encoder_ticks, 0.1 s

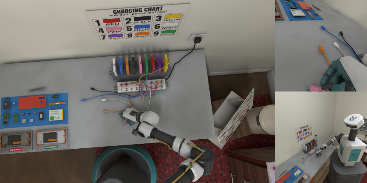R joints -40 61 113 70 -22 8, 289 -347 837, -4 41 -91, 100 10 0, 4, tips 17 33 106, 18 61 108, 7 44 74, -10 40 66, -21 39 59. Torso joints 430. Base. Camera 206 -383 2091, 13 -11 -99, -69 -72 -1
1597,2741,3331,2847,1792,2135,4,17,33,106,18,61,108,7,44,74,-10,40,66,-21,39,59,430,0,0,2048

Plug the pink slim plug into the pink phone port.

1620,2758,3313,2988,1759,2003,1,17,35,106,19,56,108,6,44,74,-10,40,65,-22,39,59,430,0,0,2048
